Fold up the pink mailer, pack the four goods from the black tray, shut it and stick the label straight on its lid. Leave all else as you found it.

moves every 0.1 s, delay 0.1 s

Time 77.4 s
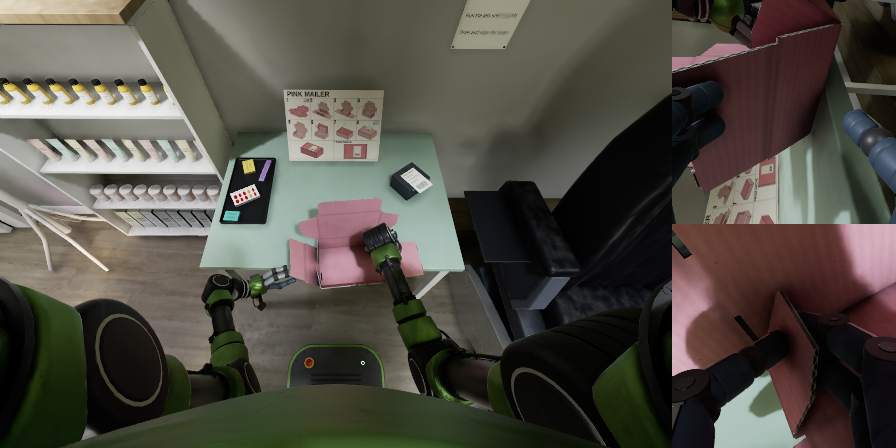C560 R533724351477591535406470518000t500495642i512511646m488507646e552656252 L461719324595515529486599495075t500547646i512454647m488454646e447656239 E500560

L529476499490502533500i500499500
L529478498491495533500
L526482496492487527500
L522487494493480520500
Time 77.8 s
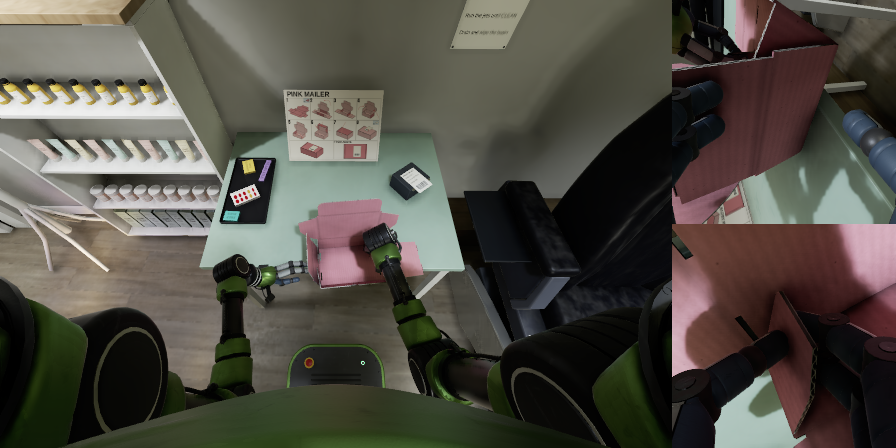C560 R533724351477591535406470518000t500495643i512511646m488507646e552656252 L469714323585547525456588485076t500547646i512454647m488454646e447655231 E500560

L518492492495472512500
L515495490497467507500
L513496488498464503500
L512497488499463502500
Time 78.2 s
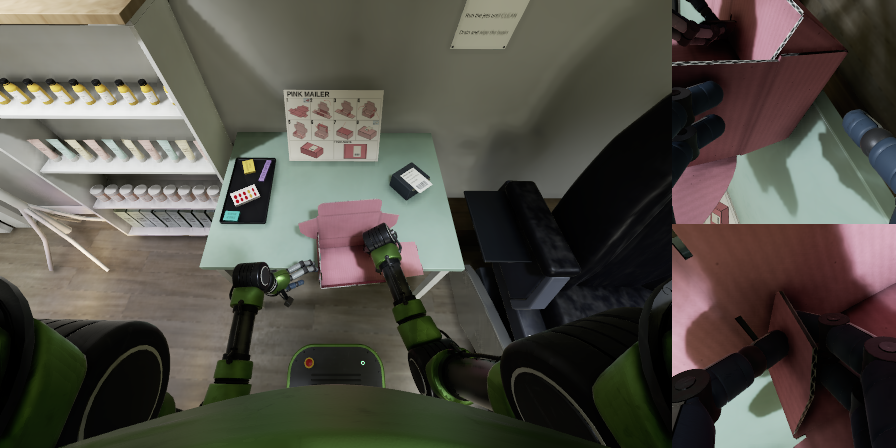C560 R533724351477591535406470518000t500495643i512511646m488507646e552656252 L474711321566560544450580466076t500547646i512454647m488454646e443652219 E500560

L515497488498462502500
L519497489496463503500i500498500
L525497491492464504500
L531498493490466505500
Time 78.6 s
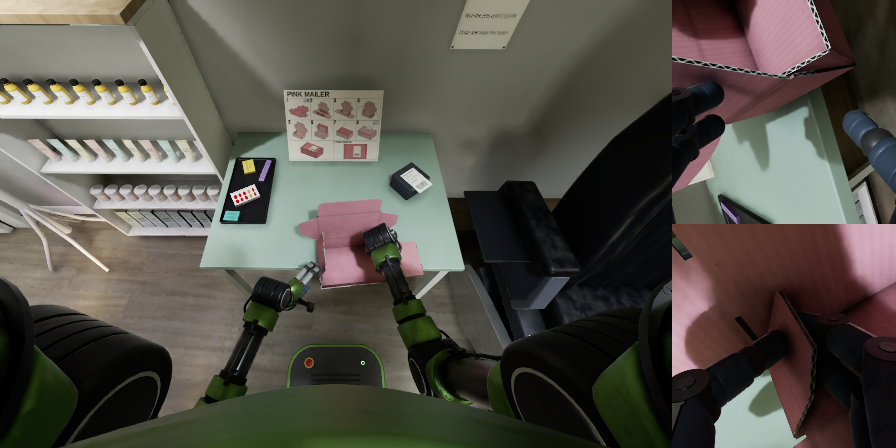C560 R533724351477591535406470518000t500495643i512511646m488507646e552656252 L479711318542564565465577446075t500547646i512455646m488454646e433649212 E500560

Ri500471480 L534503496492468504500
L533509497496472502500
L525509498499480501500i500498500
hold
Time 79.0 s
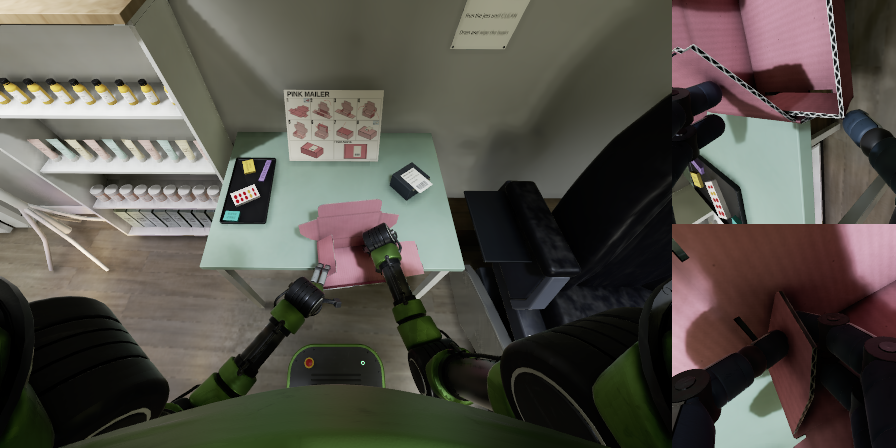C560 R533724351477591535406470518000t500495643i512511646m488507646e552656252 L489712317514570570486572432076t500547646i512453646m488454646e427652226 E500560

Li500499501
Li500500501
Li500501501
Li500502500
L501501500t500496500i500503500m500504500
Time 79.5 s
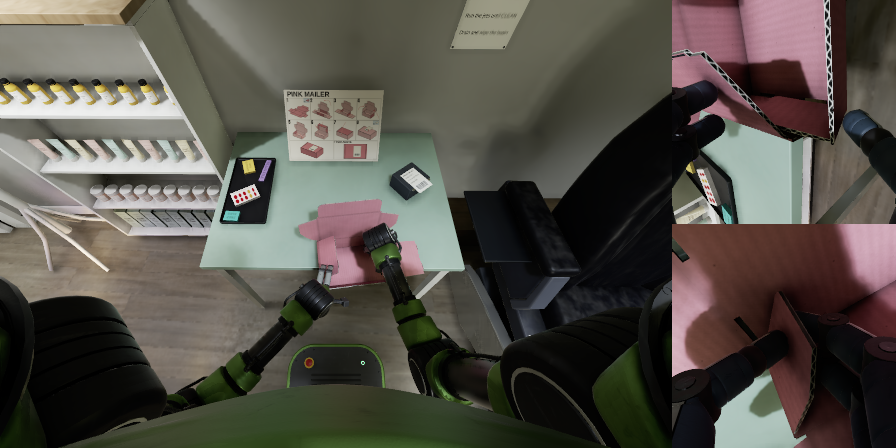C560 R533724351477591535406470518000t500495643i512510646m488507646e552656252 L490713317512570571488572431077t500547646i512451647m488454646e427653227 E500560

L505502499500499500500t500488500i500511500m500512500
L508503498501499500500i500512500
L508505500502502500500t500500499m500505500
L505506503503506500500t500499500i500499500
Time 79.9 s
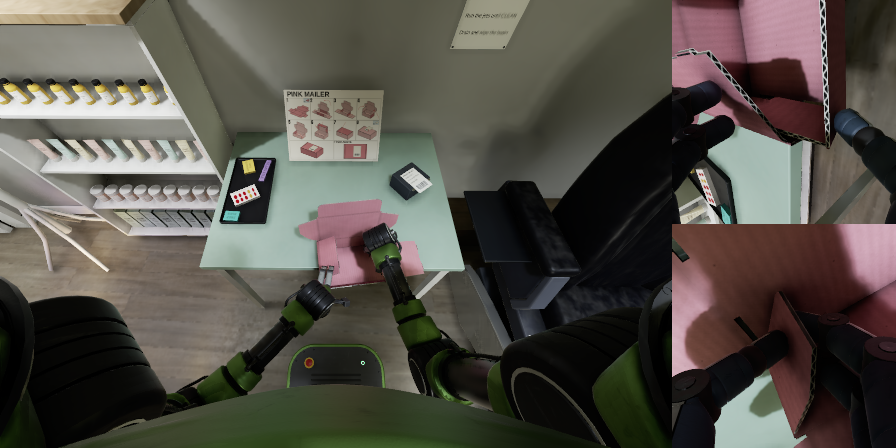C560 R533724351477591535406470518000t500495643i512510646m488507646e552656252 L491713317511569571489572432061t500538646i512456647m488464647e427653228 E500560

L502506507503510499500t500495499i500501499m500502499
Ri500471479 L500506509503512499500i500501500m500503500
L500507510502512500500t500494500i500505500m500504500
L499508509500511500500t500495500i500506500m500504500
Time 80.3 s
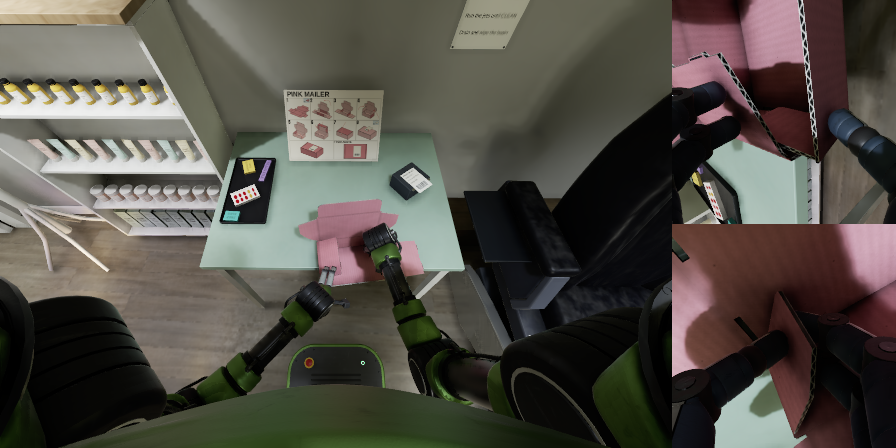C560 R533724351477591535406470518000t500495643i512510646m488507646e552656252 L492715318518567572484574435058t500536645i512457646m488465646e427653227 E500560

L500508508496509502500t500496500i500507500m500504500
L499507506492507503500t500496500i500506500m500506500
L499507504492505503500t500496500m500507500
L499508502494504502500t500496500i500503500
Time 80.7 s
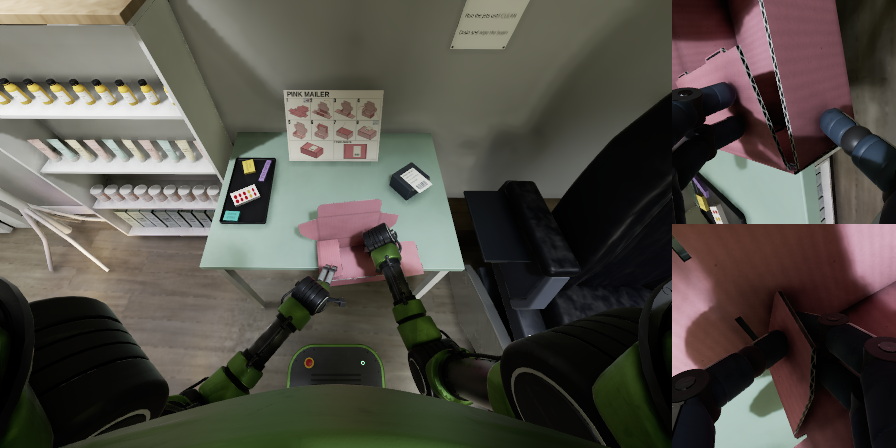C560 R533724351477591535406470518000t500495643i512510646m488507646e552656252 L492717321525570567476572435048t500531645i512463647m488469646e430654228 E500560

L498509501497503501500t500496500i500503500m500506500
L498508500498504501500t500496500i500503500
L497503498491503504500i500503500m500507499
L496498497483503508500t500497500m500506499
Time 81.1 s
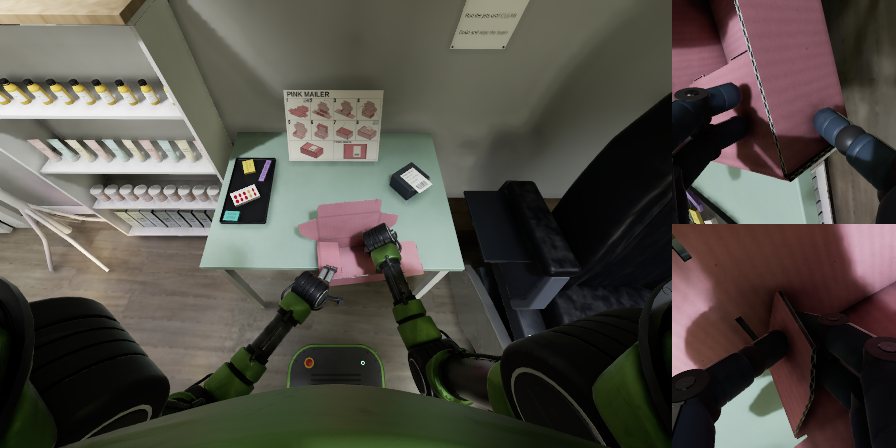C560 R533724351477591535406470518000t500495643i512510646m488507646e552656252 L492719321527572564472569433042t500527645i512466647m488470647e431654229 E500560

Rt500517492i500470478m500473483 L495494495478508511500t500499500i500501500m500505499
L493493494478514511500t500501500i500499500
L491494495483521510500t500508501i500501500m500499500
L490496498488527508500t500510501i500498500m500496500
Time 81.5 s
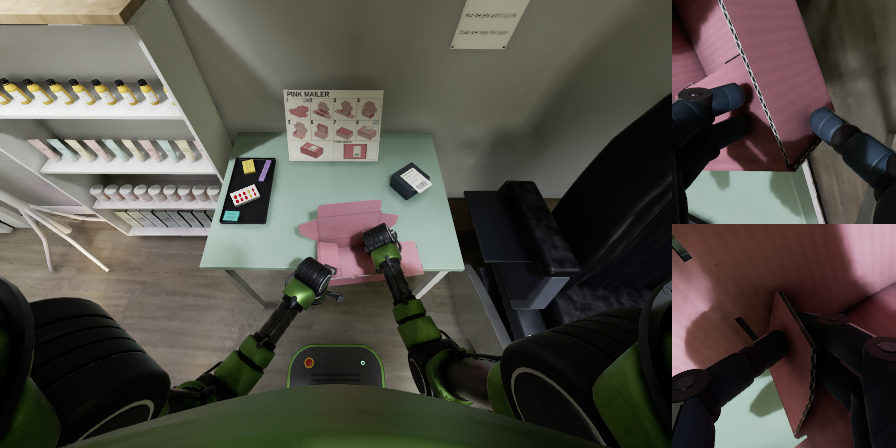C560 R533724351477591535406470518000t500495643i512510646m488507645e552656252 L491718319524585547461553425040t500525645i512468647m488469647e437655235 E500560

L491499500493526505500
L494500501496518503500t500504500m500498499
hold
hold
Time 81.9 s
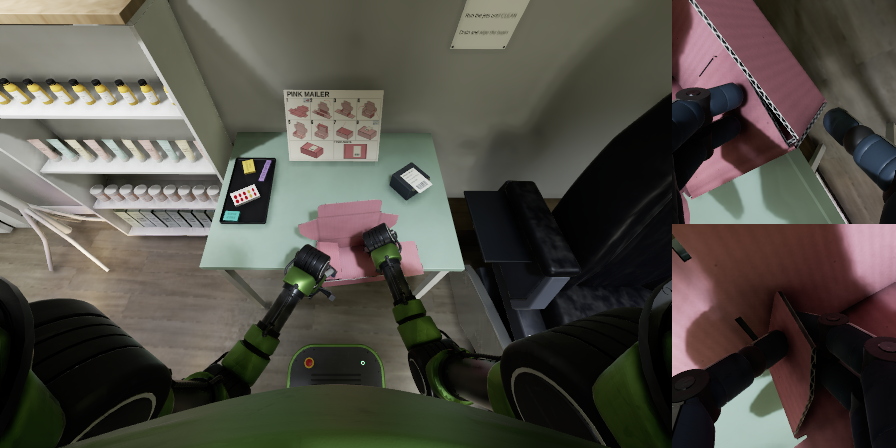C560 R533724351477591535406470518000t500495643i512510646m488507645e552656252 L488717319529591531438542434053t500535646i512466647m488464646e440656239 E500560

Lm500502500
hold
Lm500503500
R500500500500500500500 L500500500500500500500
Lm500504501
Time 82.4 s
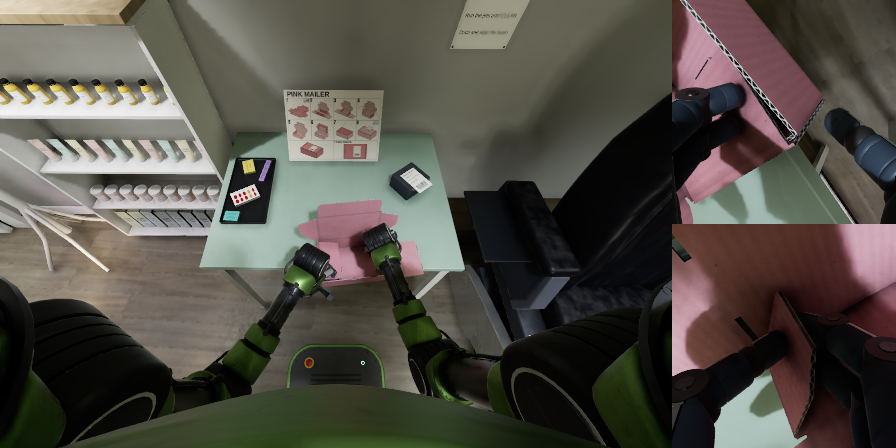C560 R533724351477591535406470518000t500495643i512510646m488507645e552656252 L488717319529591530437542435053t500535646i512466647m488463646e440656239 E500560

Lm500505501
hold
hold
Lm500504500
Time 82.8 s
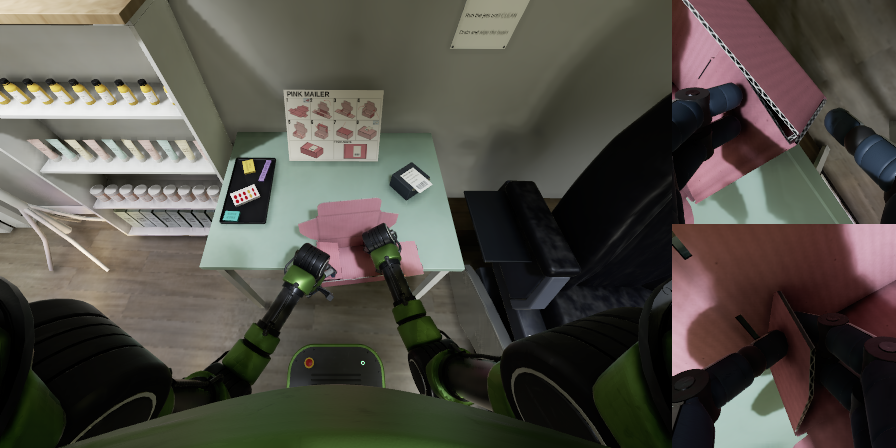C560 R533724351478591536406470518000t500495643i512510645m488507646e552656252 L488717319529591530437542435052t500535646i512466647m488465647e440656239 E500560

R499502499 L499501499499502500500
R499504498498499502500 L497501500499508501500m500505499
R499506498 L495502502498516501500
R499506498497499502500 L494502505499524501500
L494503508499529501500
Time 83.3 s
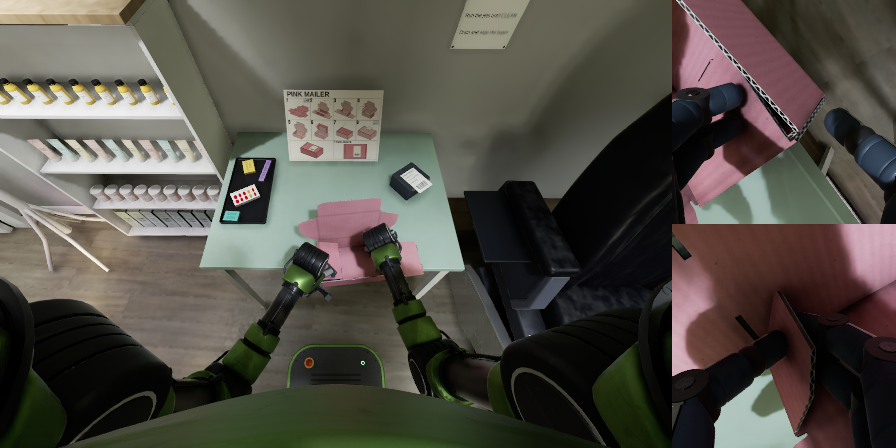C560 R533724351477591535406469518000t500495643i512510645m488507645e552656252 L487717319532591527430541441052t500535646i512466647m488466647e441656239 E500560

L495503511499532501500
L495503514499533502500
L496502516499533503500
L496501517499530504500
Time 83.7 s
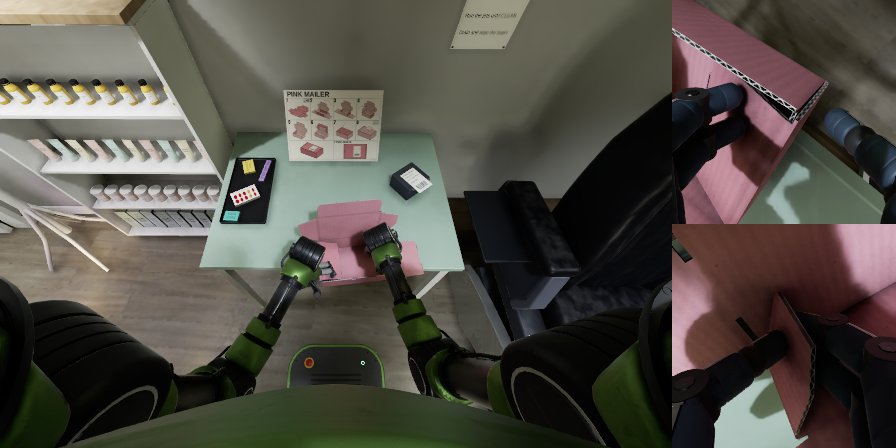C560 R533725351477591535407469518000t500495643i512510645m488507645e552656252 L486718322538591514414541468051t500535646i512466647m488468646e443656244 E500560

L497501512499521504500m500501501
hold
hold
hold
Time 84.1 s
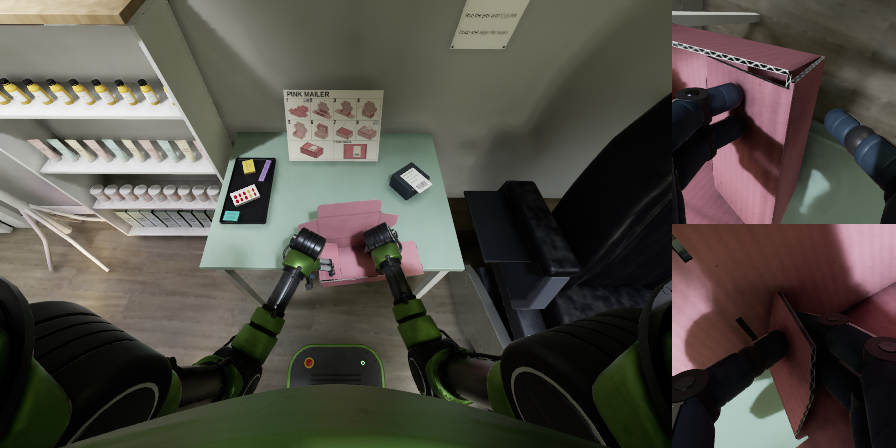C560 R533724351477591534407469518000t500495643i512510645m488507645e552656252 L485718326537593504408538487051t500535646i512466647m488467647e445656247 E500560

hold
Lm500501500
L501501500500500501500t500495500i500505500
L503501500500500505500
L505501500499500509500t500495500i500501500
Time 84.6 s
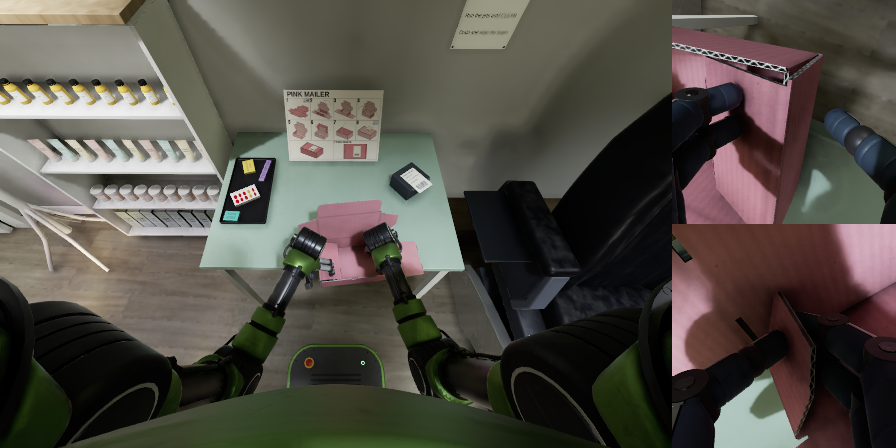C560 R533724351477591534407469518000t500495643i512510645m488507645e552656252 L485718326537593504408537488049t500533646i512467647m488467647e445656248 E500560

L506502501498500512500t500496499i500503499m500504499
L506504501498500514500t500496498i500504499m500505499
L506506501498500516500t500495499i500505500m500506500
L506510500498499515500i500504500m500505500
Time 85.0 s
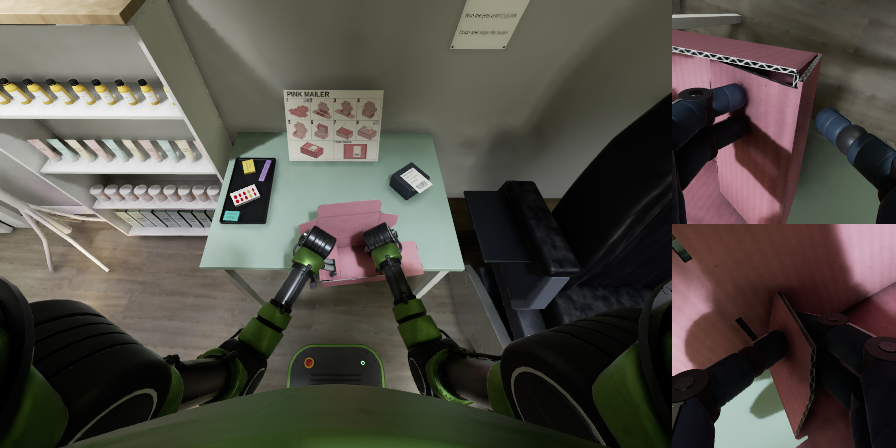C560 R533724351477591534407469518000t500495643i512510645m488507645e552656252 L487719326525597503404525488041t500528644i512470646m488469646e448656253 E500560

L505514500499499513500t500498500
L503518499499500510500
L501519499t500503501i500501501m500501501
L500519499t500503501
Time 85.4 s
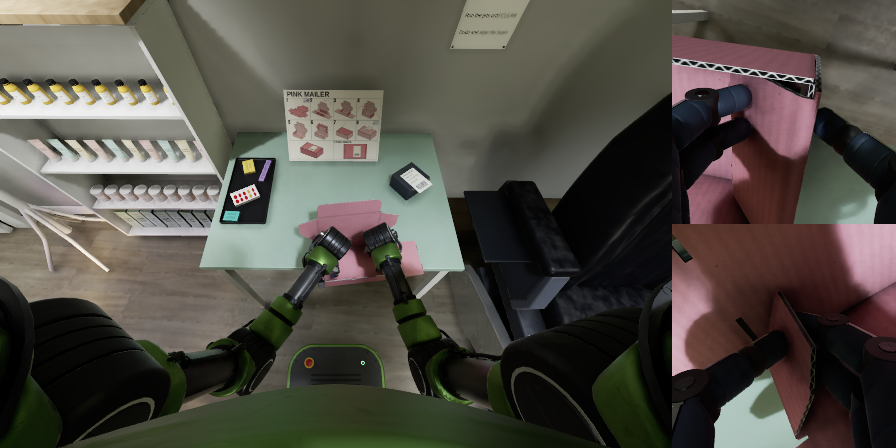C560 R533724351477591534407469518000t500495643i512510645m488507645e552656252 L488723326512599501402512488036t500526644i512472646m488472646e451655257 E500560

L502517500t500503502i500502501m500502501
L503514500t500501500
hold
Li500502500
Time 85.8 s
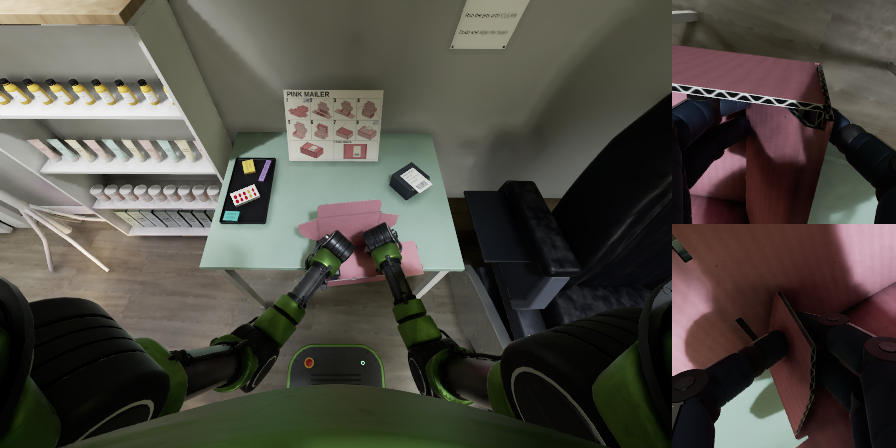C560 R533724351477591534407469518000t500495643i512510645m488507645e552656252 L488728326510599501401510488039t500529646i512472647m488472647e452655258 E500560

Lm500502499
Lt500499500
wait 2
L499501499t500494499i500506499m500505499
L498501499t500481494i500516495m500515496
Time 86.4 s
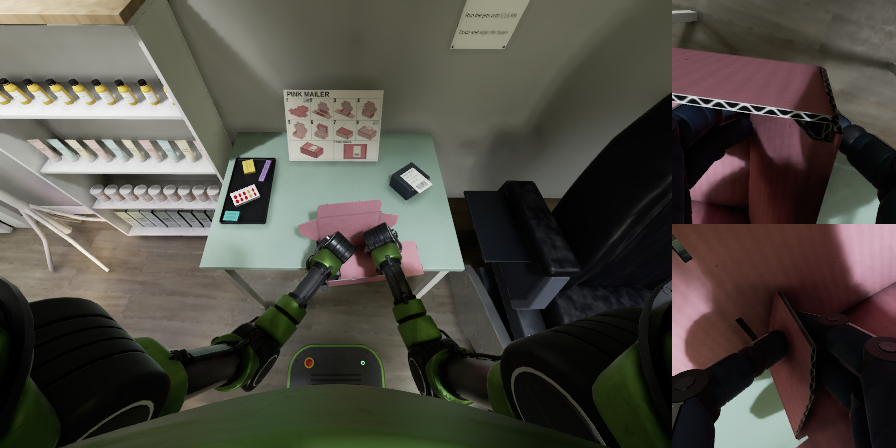C560 R533724351477591534407469518000t500495643i512510645m488507645e552656252 L489729326510599501401510488038t500529645i512473647m488473647e453655258 E500560

L497501499t500470487i500524491m500524492
L497500500t500469485i500524490m500523491
R499505498 L497499501501500498500t500471486i500521492m500520493
L497500500501500496500t500472487i500520493
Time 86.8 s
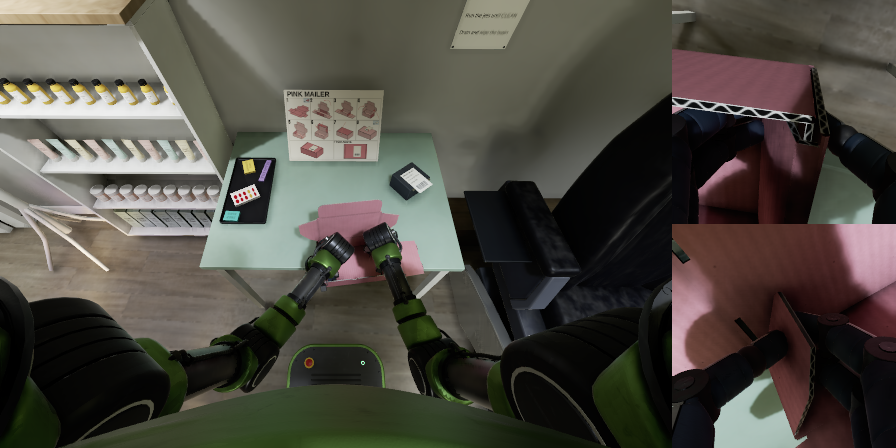C560 R533724351477591535407469518000t500495643i512510645m488506645e552656252 L488729326510599501401510487019t500520642i512484644m488484644e452655257 E500560

L496500500501500493500
L497500501501500492500t500475488i500515495m500514495
L497499501502500492500t500479490i500513495m500512495
L497499501502500493500i500515494m500514494
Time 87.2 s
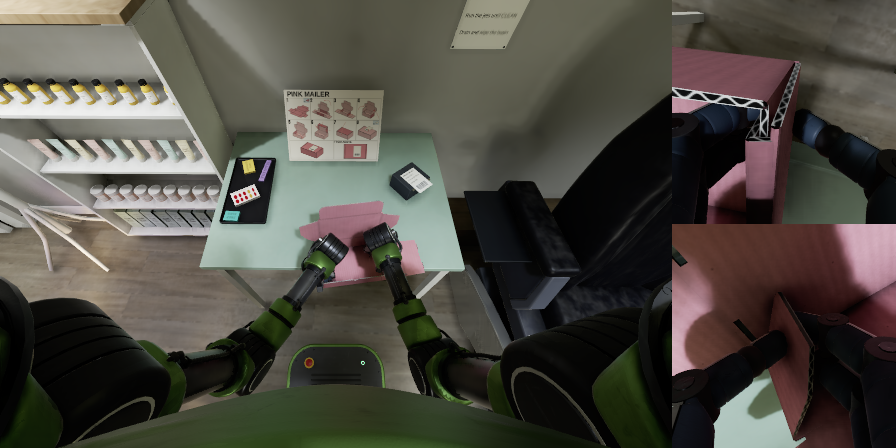C560 R533725351477591535407469518000t500495643i512510645m488506645e552656252 L486730325516599501402516487003t500512640i512491643m488491642e450655255 E500560

L496500500501500494500i500517493m500516493
L496500500501500495500t500480490
hold
Lt500480490i500519491m500518492
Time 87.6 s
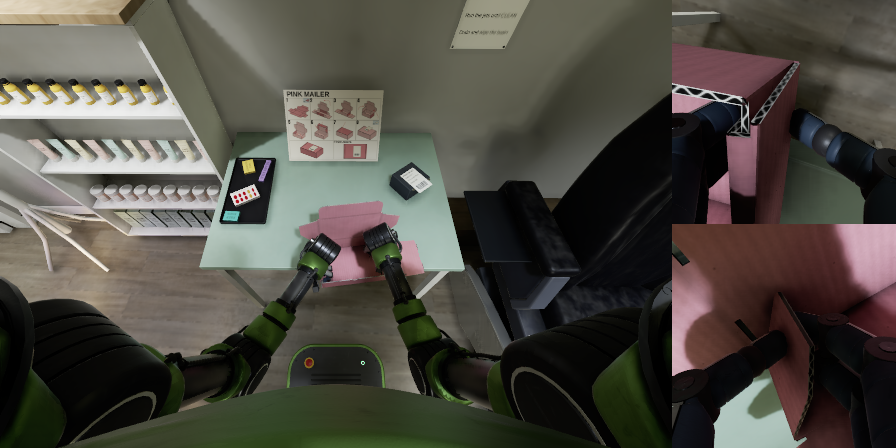C560 R533725350477591534407469518000t500495643i512510645m488506645e552656252 L485730326523597503403523488003t500510641i512490644m488490644e448656252 E500560

hold
Lt500480490i500521491m500520491
hold
hold
hold
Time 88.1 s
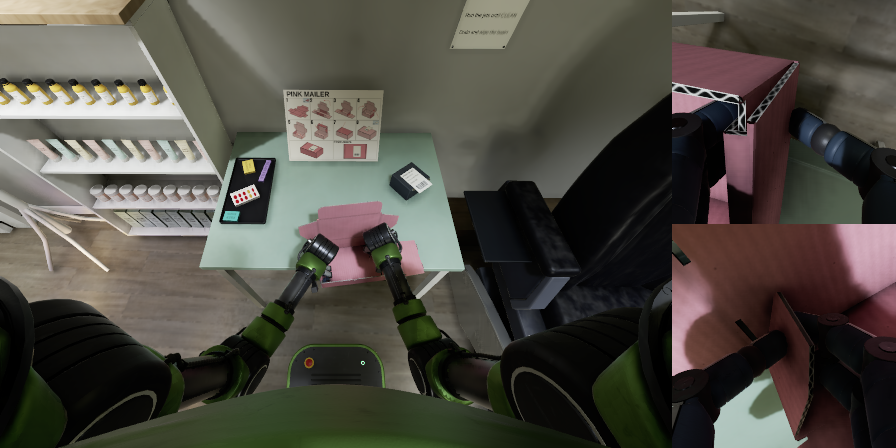C560 R533725350476591534407469518000t500495643i512510645m488506645e552656252 L485730326524597503404524488003t500510641i512490645m488490645e447656252 E500560

Rt500513495i500478487m500479488
Rt500505499i500492496m500492497
Rt500499500i500501500m500501500
Rt500498500i500502500m500502500
Rt500496500i500502500m500502500
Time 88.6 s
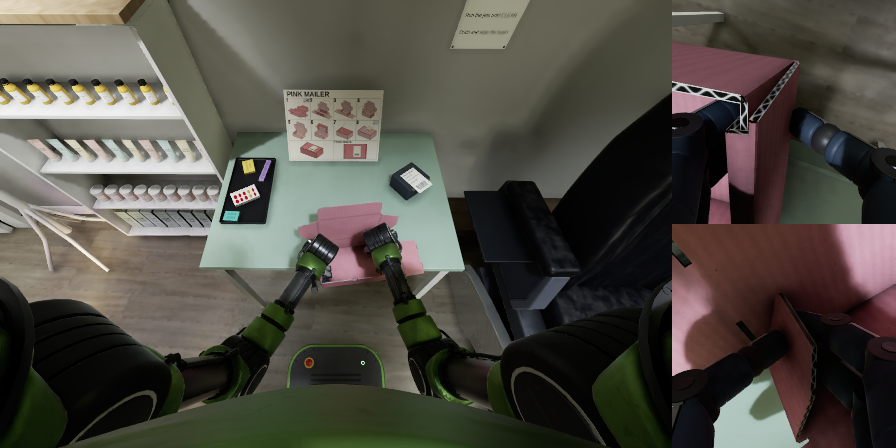C560 R533725350476591534407469518001t500493643i512513646m488509646e552656252 L485730325524597503404524488003t500510642i512490645m488490645e447656252 E500560

Rt500496500i500503500m500503500
Rt500485501i500511500m500514500
Rt500484502i500509500m500513500
Rt500489502 Li500520489m500520490
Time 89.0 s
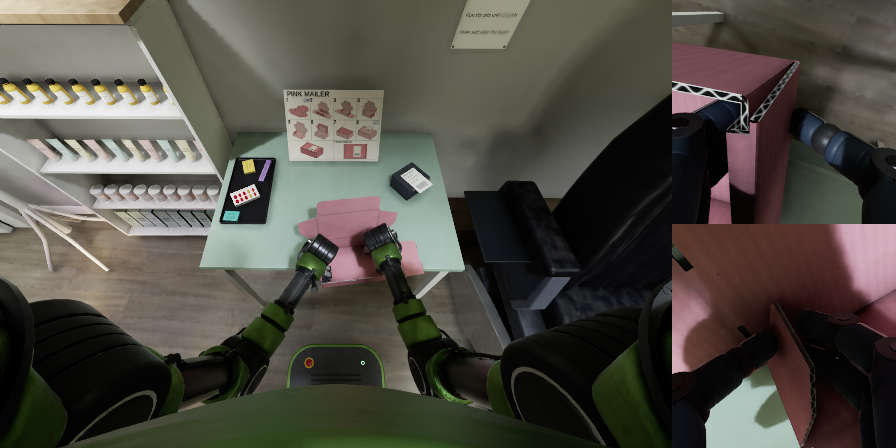C560 R533726350476591533407469518022t500481644i512520646m488519646e552656252 L485730325524597503404524488003t500510642i512490645m488490645e447656251 E500560

hold
Rm500501501
hold
R500497499
R501485499i500500501
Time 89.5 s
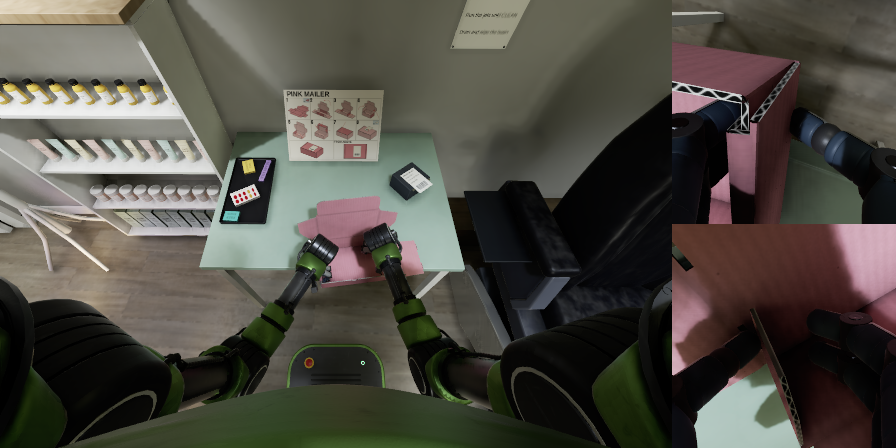C560 R533726350476591533407469518029t500476645i512523646m488523647e552656252 L485730325524597503404524488003t500510642i512490645m488490645e448656251 E500560

R503472498
R504462497
R504461497
R500467497500499501500
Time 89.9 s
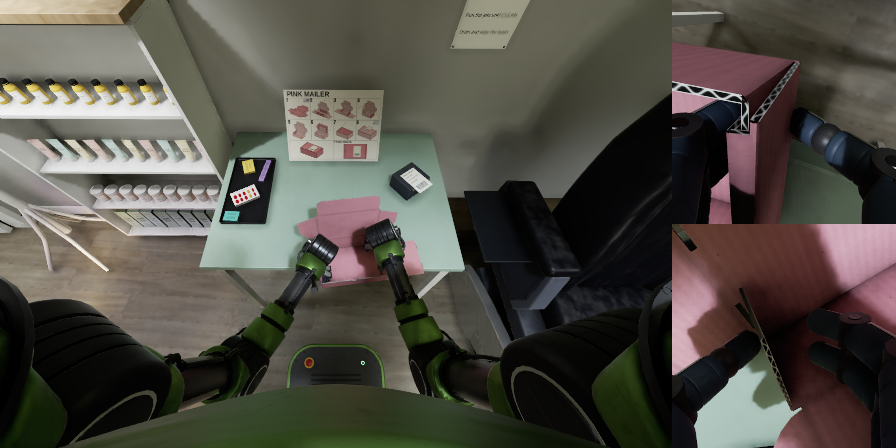C560 R534716349476591533407469518029t500476645i512523647m488523647e552656250 L485730325524597503404524488003t500510642i512490645m488490645e447656251 E500560

R494475497499497503500
R483483496497494507500
R471488495495491512500
R457494493492487517500
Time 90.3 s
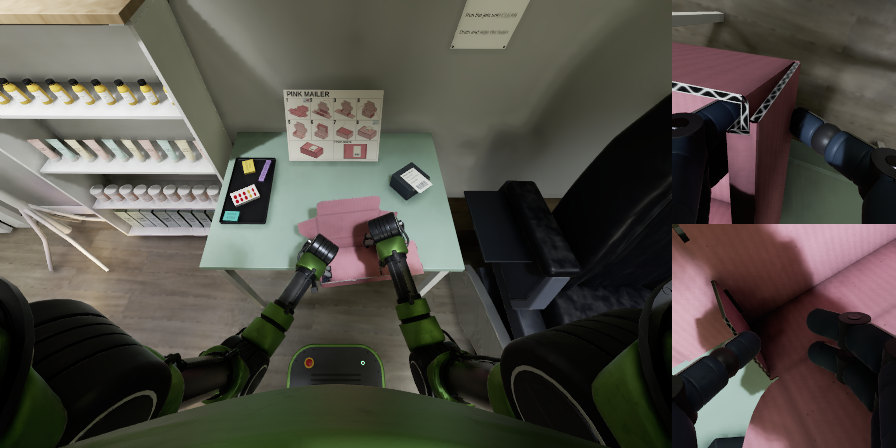C560 R530709348469590530408463514029t500476645i512523647m488522647e552656251 L485730325524597503404524488003t500510642i512490645m488490645e447656252 E500560

R446498492491484521500t500499500
R437502492491483524500
R433505493491483525500
R434506493492484524500
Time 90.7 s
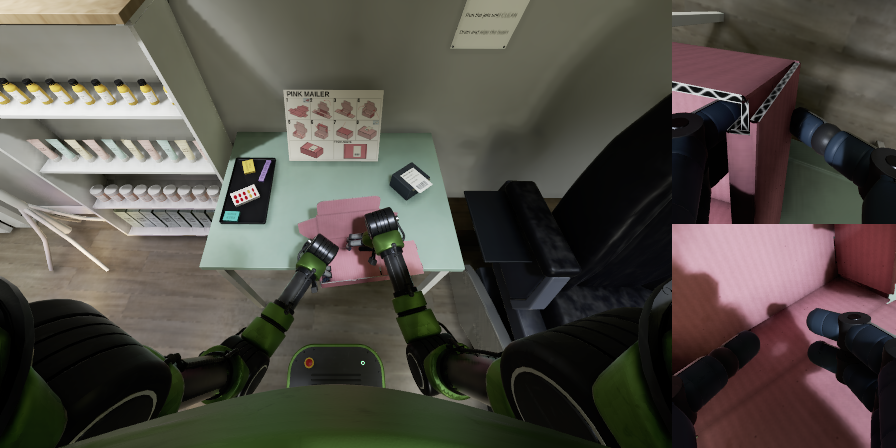C560 R514709346448584516416446504030t500476645i512523647m488522647e551656254 L485730325524597503404524488003t500510642i512490645m488490645e448656252 E500560

R437506494493486523500
R446506495494488521500 Lt500480490i500521489m500520489
R457506497495491518500
R471508498497494514500
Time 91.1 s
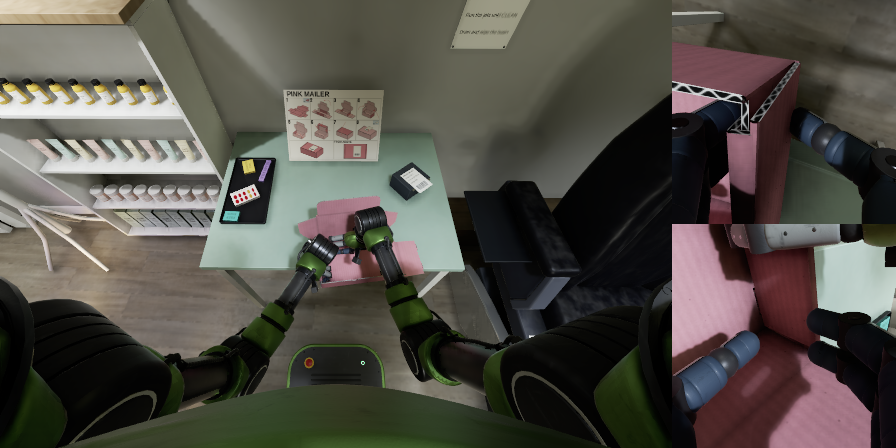C560 R492711344426567499433426497030t500475645i512523647m488522647e548654262 L485730325524597503404524488003t500510642i512490645m488490645e448656251 E500560

R483511498498496509500
R491515499
R497517499
R501519499
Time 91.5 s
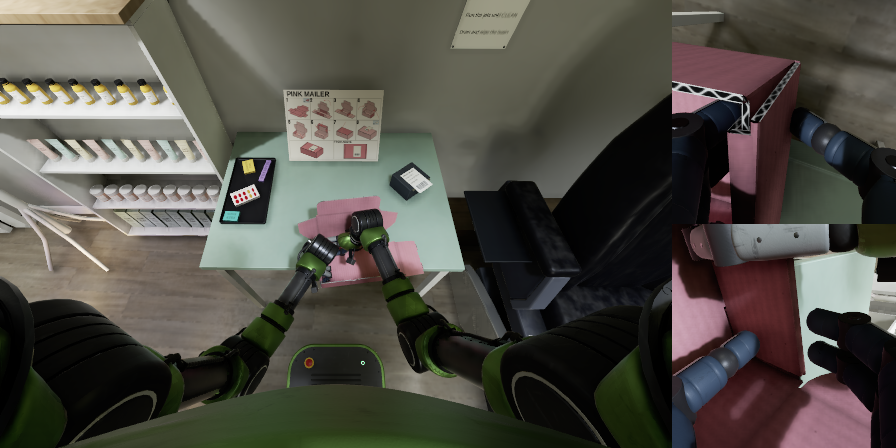C560 R488716344421561495439421496030t500475645i512523647m488522647e547654265 L485730325524597503404524488003t500511642i512490645m488490645e448656251 E500560

R503518499
R503514499500500500500
Ri500496499m500496499
Ri500492498m500492498
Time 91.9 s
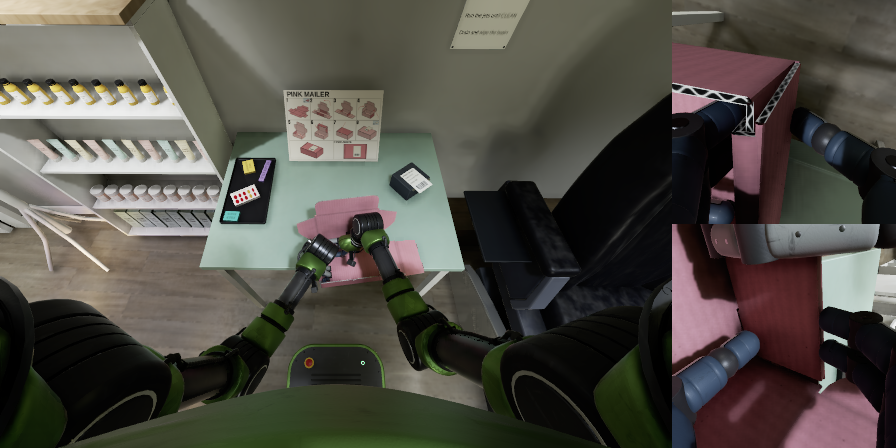C560 R488719345420560495440420496039t500475645i512531648m488531648e547653266 L485730326523597503404524488003t500511642i512491645m488490644e447656252 E500560

Ri500489498m500489498
Ri500486498m500486498
Ri500485498m500485498
Ri500483497m500483498
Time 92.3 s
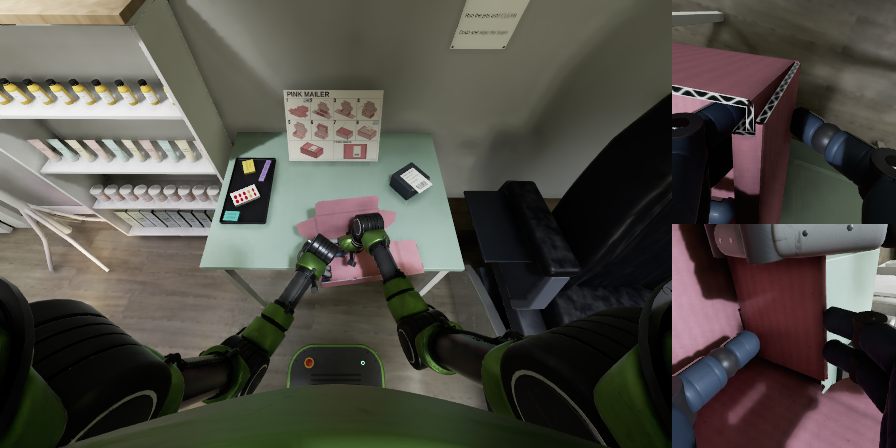C560 R488719345420560495441420496039t500475645i512531647m488531647e547653267 L485730326524597503404524488003t500511642i512491645m488490644e448656252 E500560

Ri500482497m500482497
Ri500481496m500481497
Ri500481496m500480496
Ri500480496m500480496 L500499499t500486493i500515492m500515492
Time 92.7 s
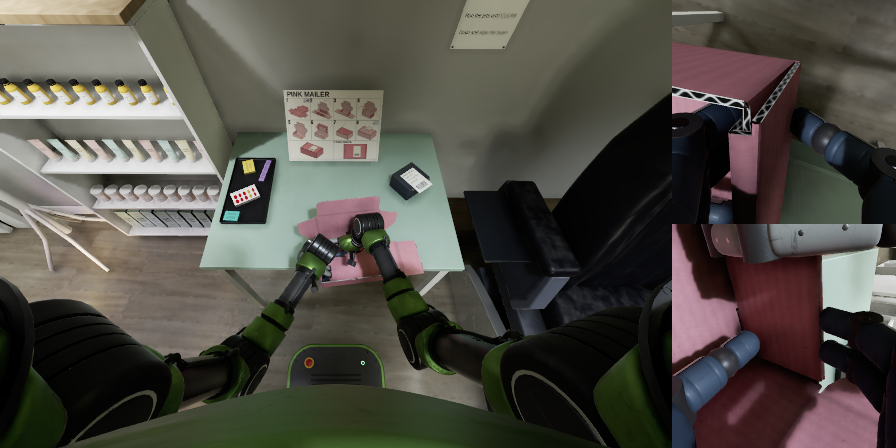C560 R488718345420559495441419496036t500475645i512529647m488529647e547653267 L485730326524597503404524488003t500511642i512491645m488490644e448656253 E500560

Ri500480496m500479496 L502498499500499501500t500496498i500505498m500505498
Ri500479495m500479495 L504498499499499502500t500501500i500499500m500499500
R501509498i500479495m500478495 L505498499499499503500t500502500i500498500m500498500
Ri500479495 L505498499499500504500t500502500i500497500m500497500
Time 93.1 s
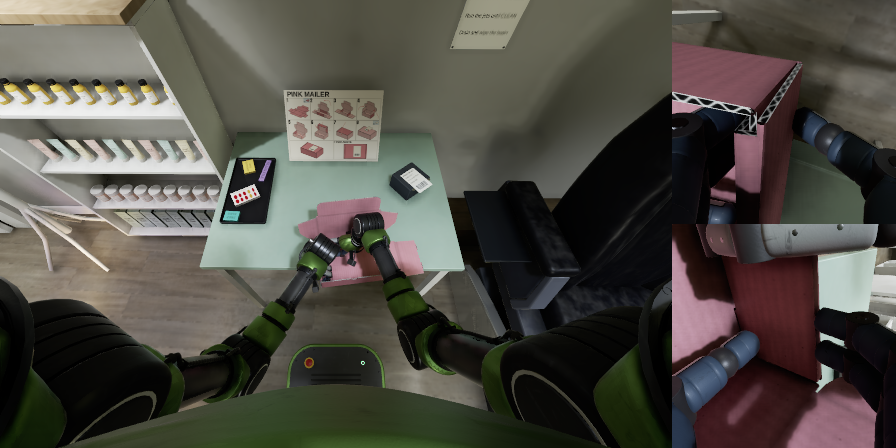C560 R488718345420559495441419496033t500475645i512526647m488526647e548653267 L485729326522598503403522487008t500514643i512490645m488489645e448656254 E500560

Ri500479495m500479495 L505498500499500504500
Rm500479495 L504498500499500504500t500499499
Ri500480495 Lt500498499
Ri500480494
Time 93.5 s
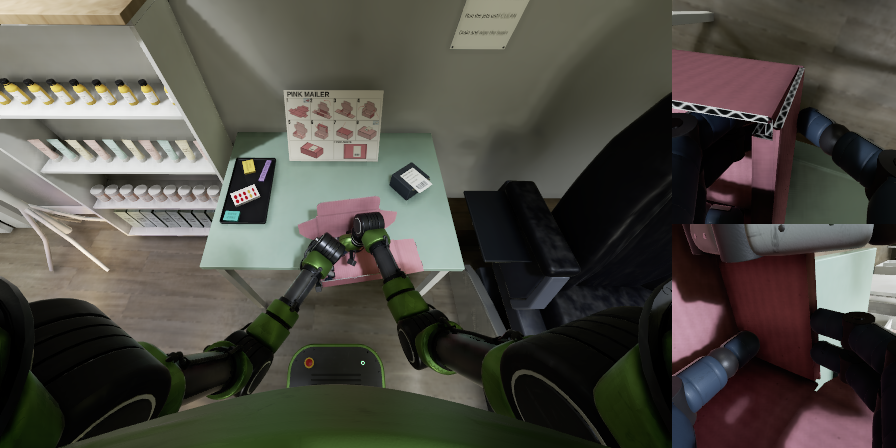C560 R488718345419559495441419496031t500475645i512524647m488524647e547653267 L486729326518598502403518487012t500516643i512487645m488487645e450655255 E500560

Rm500480494 Lt500497499
Ri500480494m500480494
Rm500480494 Lt500497499
Ri500480495 Lt500497499
R501508497 L501500501t500505503i500502502m500501502
R501499497 L501501503501499499500t500506503
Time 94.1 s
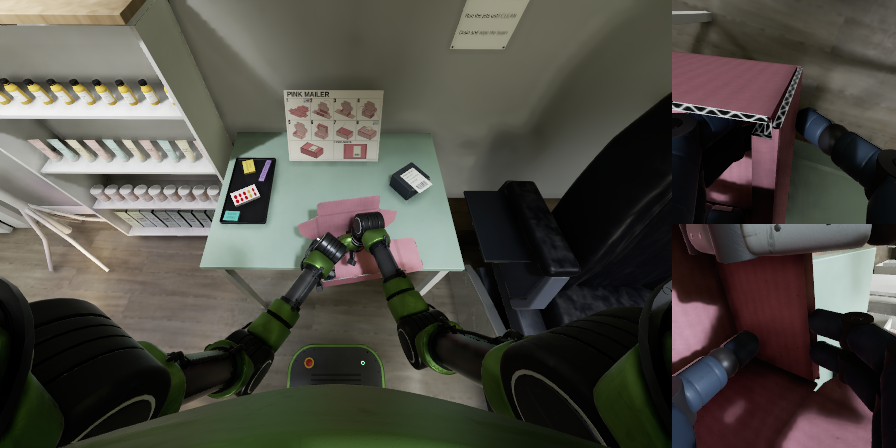C560 R488718345419559495441419496031t500475645i512523646m488523647e547653267 L487729326517598502402517486011t500515643i512487645m488487645e450655255 E500560

R502489496 L500502504501498498500i500503501m500502501
R506485493498501497500 L498503503t500503501i500505500m500504500
R512483489497502497500i500487496 L497502500500498498500i500506500m500505500
R521482482496503498500i500495498m500494498 L497501498500499498500t500496499i500504499m500503499
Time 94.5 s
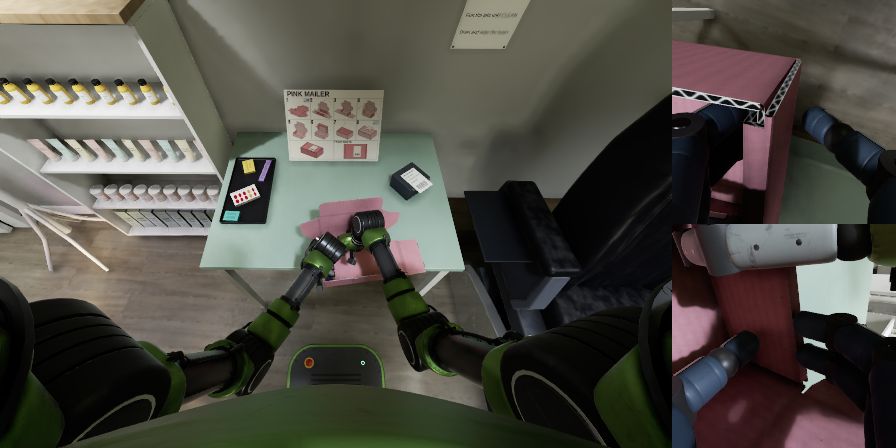C560 R489714344421561495439420497017t500475645i512509643m488509643e548654264 L487729326519598503403519485014t500521645i512490647m488488647e450655254 E500560

R531480475495504498500i500508502m500507502 L497500498t500484494i500510495m500510495
R541479467494505500500i500515504m500515504 Lt500474488i500517490m500518491
R549479462494507502500i500515504m500516504 Lt500471483i500521487m500523487
R555481459495508505500m500511503 Lt500473485
